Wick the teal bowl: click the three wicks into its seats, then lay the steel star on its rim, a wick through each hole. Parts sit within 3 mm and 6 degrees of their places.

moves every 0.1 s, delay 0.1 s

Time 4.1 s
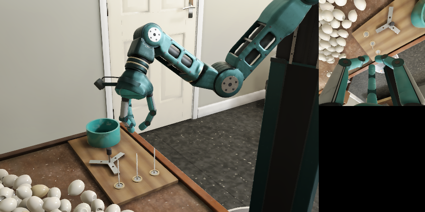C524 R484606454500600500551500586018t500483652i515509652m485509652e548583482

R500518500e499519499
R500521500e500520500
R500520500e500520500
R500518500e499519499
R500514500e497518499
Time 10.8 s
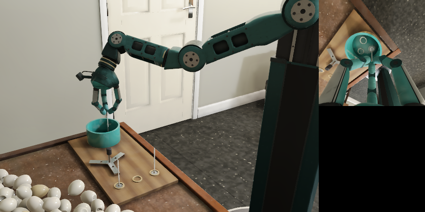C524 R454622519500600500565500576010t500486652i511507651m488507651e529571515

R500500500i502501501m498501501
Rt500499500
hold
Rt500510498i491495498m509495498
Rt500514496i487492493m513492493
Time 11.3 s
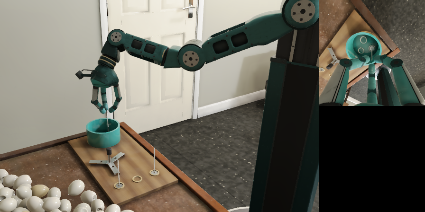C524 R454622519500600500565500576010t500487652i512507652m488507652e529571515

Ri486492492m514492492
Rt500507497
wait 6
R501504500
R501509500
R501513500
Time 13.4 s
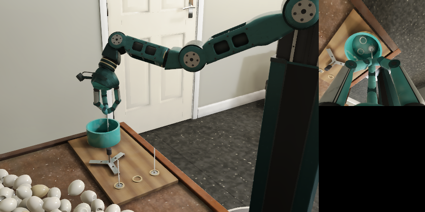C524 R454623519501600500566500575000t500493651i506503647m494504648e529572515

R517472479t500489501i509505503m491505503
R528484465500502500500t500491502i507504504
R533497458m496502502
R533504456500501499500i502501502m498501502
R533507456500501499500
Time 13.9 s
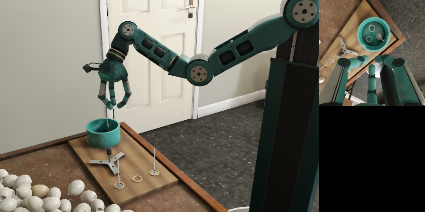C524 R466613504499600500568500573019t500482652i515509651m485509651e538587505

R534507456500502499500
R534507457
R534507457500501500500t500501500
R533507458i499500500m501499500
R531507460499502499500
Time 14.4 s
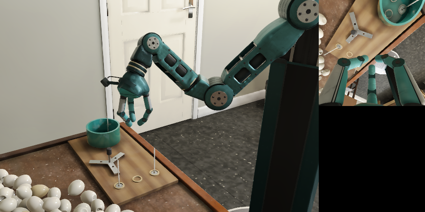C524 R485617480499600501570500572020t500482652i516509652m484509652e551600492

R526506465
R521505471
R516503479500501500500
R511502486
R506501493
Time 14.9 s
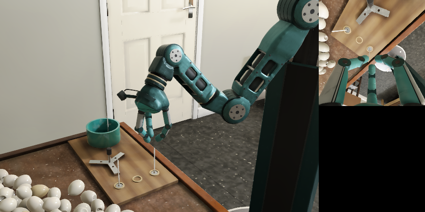C524 R497619464499600500571500570018t500482652i515509652m485509652e559605486

hold
hold
hold
R499508500t500504500i497498500m504498500
R498517500
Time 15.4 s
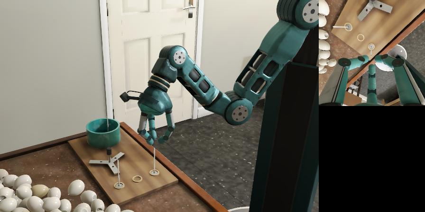C524 R498620463500600500571500570018t500482652i515509652m485509652e560606486

R499521500t500505500i496498500m504497500
R500521500t500504500i496498500m504498500
R500516500t500501500i499500500m501499500
R500511500t500503498i495497498m505497497
R500505500t500501500i499499500m501499500
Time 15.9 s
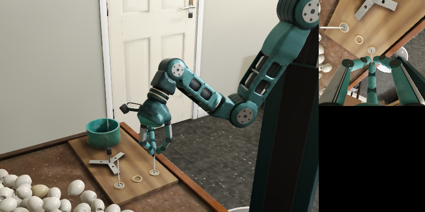C524 R497630463500600500571500570007t500488652i511506652m490506653e564608487

Rt500502500i498499499m503498499
Rt500504498i495497497m505497497
R500500500m506496497
Rt500502499i498499499m503498498
Rm502499499
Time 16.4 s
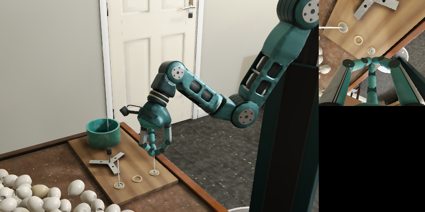C524 R497631463500600500571500570000t500491651i507504650m494503651e565608487

R500499500500501500500
R499492501500503500500
R497485503500504500500t500502499
R488480511500506500500i498499499
R478480520500508500500
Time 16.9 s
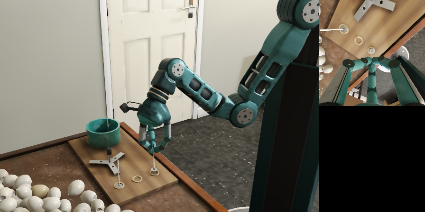C524 R496626464500600500575500567000t500491651i507504651m494504651e561606487

R470482528500508500500m503498499
R466484532500508500500t500503499
R464486534500509500500i498498499
R463489535501509500500m503498498
R463490535501508500500i497498499
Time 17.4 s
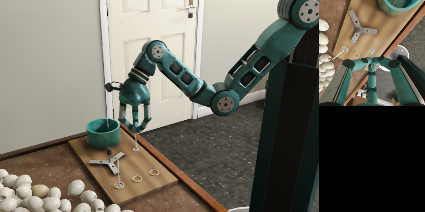C524 R478617480500600500585500553000t500491651i508504651m494504651e546596493

R463491534500508501500t500503498i496497498m504497497
R463492534500508501500
R463493535500508501500
R464494534500508501500
R465495533500509501500
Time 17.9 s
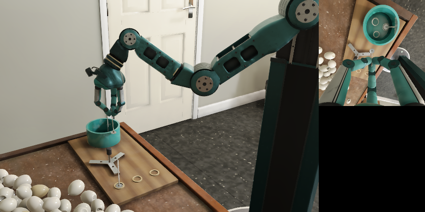C524 R458613500501600500592500540000t500491651i507504651m494503651e532581502

R470497528501509501500
R476499523501508501500
R482503515500507501500
R489505510500505501500
R495504504
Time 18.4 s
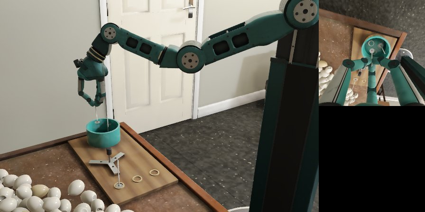C524 R445613512501600500597500526000t500491651i507504651m494503651e525568507

hold
hold
R500500499500501500500
hold
hold
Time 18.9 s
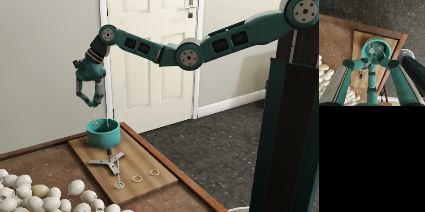C524 R444614513500600500597500524000t500491651i507504651m494503651e525568507

R500507500
R500516500
R500523499
R500525499i497497498m503497499
R500523499i497496498
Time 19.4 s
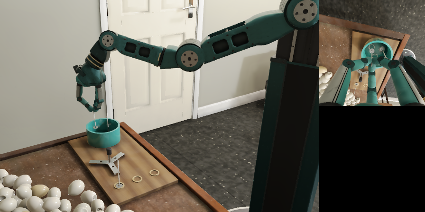C524 R444621513500600500597500524000t500491651i507504651m494503651e526570507

R500518500i497496498m503497498
R500511500t500503499i497496498m503497498
R500506500i497496498m503497497
R500503500i497496498m503497498
Ri497496498m503497498
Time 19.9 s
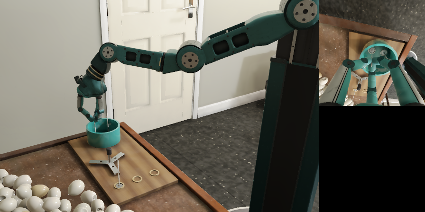C524 R444628513500600500597500524000t500491651i507504651m494503651e526570507

Ri497496498m503497498
Ri497496498m503497498
Ri498497498m503497498
Rt500501500i499499500m501499500
R500501500t500499500i501500500m499500500
R500500500t500498500i501501500m499501500
Rt500498500i502501500m498501500
R500499500t500497500i502501500m498501500
R500497500t500497500i503502500m496502500
R500486500t500497500i503502500m495503500
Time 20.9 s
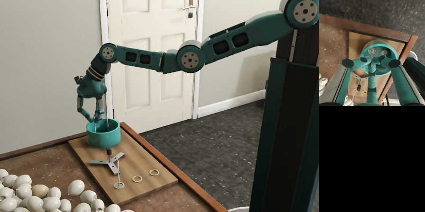C524 R444628513500600500597500524005t500488652i509505651m492505651e526570507

R500477500i503502501m496503501
R500482500t500498501i503502501
R501494500i502501501m498501501
hold
hold
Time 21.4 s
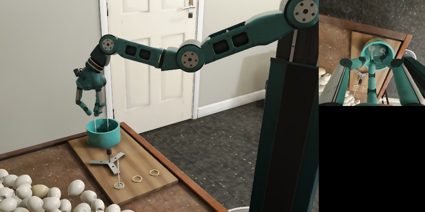C524 R444622513500600500597500524014t500484653i513507652m487507652e526570507

Rt500511498i491495498m509495498
Rt500515495i487493493m513492492
Rt500513496i487492493m514492492
Ri491495493
Ri491495494
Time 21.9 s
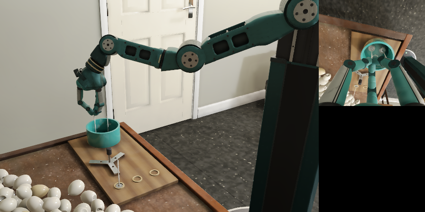C524 R444622513500600500597500524000t500493651i507504649m493504650e526570507

Rt500506497
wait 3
R500504500
R500509500
R500513500
R500514500t500506497i491495494m508495494
R502514500t500508495i488493491m513493490
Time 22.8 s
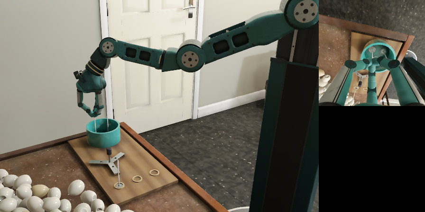C524 R443624513499600500597501524000t500496650i505503648m495503648e526569507

Rt500510494i487492490
Rt500511493
Rt500512493
R502511500t500509495i491495493m510495493
R502505500500498498500t500502499i498499498m503499498
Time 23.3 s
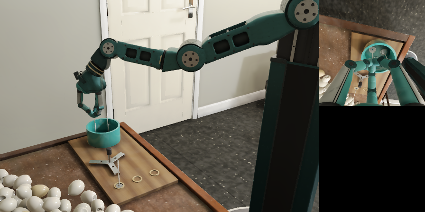C524 R443624513499600500597501524000t500497649i505503647m495503648e526569507

R502497500500496498500t500497500i502501500m498501500
R503484497500494499500t500496500i503502501m496502501
R505471492500493500500t500495499i505503501m495503501
R510469479500492501500t500490501i508505503m492505503
R515475467500492500500t500489502i508505504m493504503
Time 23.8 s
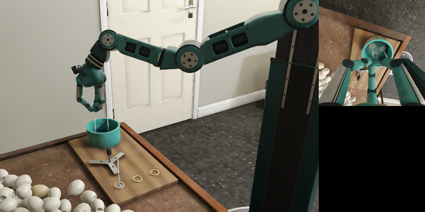C524 R446615509499600500594501535006t500490649i510506648m490506649e526571505

R518485459500493499500m494503504
R518494456500493499500m497502502
R519500455500492499500t500499501
R520501456500492500500i500500501
R520503456500493500500
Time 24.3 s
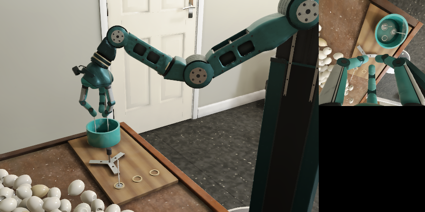C524 R456611485499600500588500548020t500481652i516509652m484509652e532581494

R520505456500493499500
R519507456500493499500t500501500
R518508456499493500500i499499500m501499500
R518508457499492500500
R518508459500492500500
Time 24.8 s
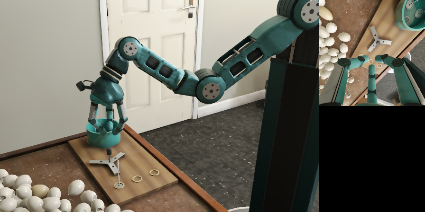C524 R466614461500600500580500560019t500482652i515509653m485509652e538587482

R516508465500493499500
R512509472500493500500
R508509481499494500500
R505508489499495500500
R502505495
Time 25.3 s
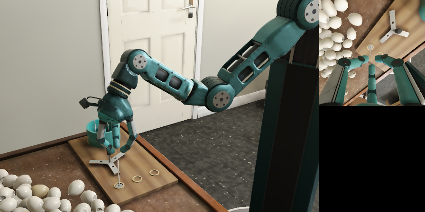C524 R472619447500600500572500569018t500482652i515509652m485509652e542590477

hold
R500500500
hold
R500501500t500502500i498499500m502499500
R499508500t500504500i496498500m504498500
R499516500i496497500
R500520500t500504500i495497500m504498500
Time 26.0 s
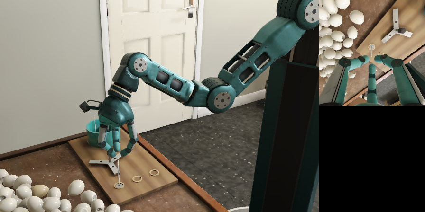C524 R472622447500600500572500570013t500485652i513507653m487507652e543591477

R500520500t500504500i497498500m503498500
R500517500t500502499i496498498m504498498
R500511500500500500500t500501500i499500500m501499500
R500506500t500501500i497498499m502499499
Rt500504499i494496497m505497498
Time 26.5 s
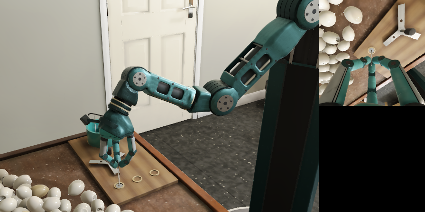C524 R472631447500600500572500570004t500489652i508505652m491505652e545593477

Rt500501501i501500501m500500501
hold
Ri504502502
Rt500503499i497498499m503498499
Rt500506497i492495496m508496496
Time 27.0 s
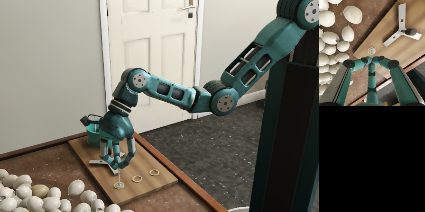C524 R472631447500600500572500570004t500490653i509505653m491505653e545593477

R500496500t500502500i498499500m501499500
R500488501500499500500t500501499i498499499m501499499
R499478505500498500500t500505498i494497497m505497497
R496471514500497500500t500505497i493496495m507496496
R492469526500497500500
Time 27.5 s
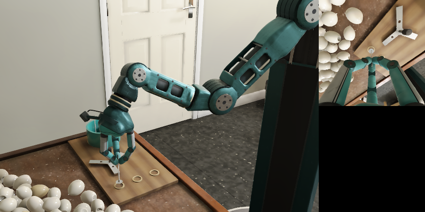C524 R472624448500600500570500571000t500492652i507504652m493504652e542591478

R489474539500497500500
R486481548500496499500i494497497
R485488551500496499500
R485493552500497500500
R485497553501497500500
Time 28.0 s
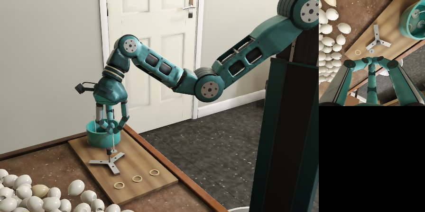C524 R465613472500600500566500576000t500492652i506504652m493504652e534585491

R486499552501497500500
R486499551500497500500
R487500547500497500500
R488501540500497500500
R491502530500497500500
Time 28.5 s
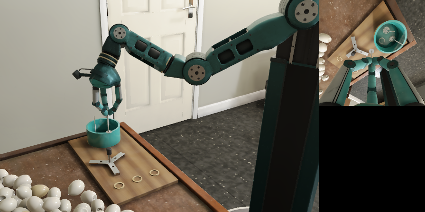C524 R457613499501600500561500579000t500492652i506504652m493504652e529576506

R494503521
R497503512500499501500
R499501505
R500500501
hold
